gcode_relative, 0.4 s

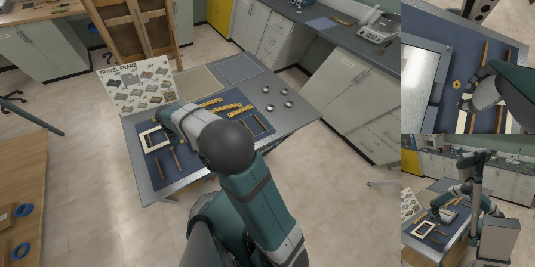R 156 553 101, 45 40 -80, -60 -53 -60, 16, tips 15 25 124, 15 69 126, 7 43 74. Base. Head 44 61. Camera -13 219 764, 35 34 -87, 69 -72 0

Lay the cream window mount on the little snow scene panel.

G91 G1 X-78.1 Y41.0 Z-9.3 A-0.3 B0.1 C23.1 S15.8
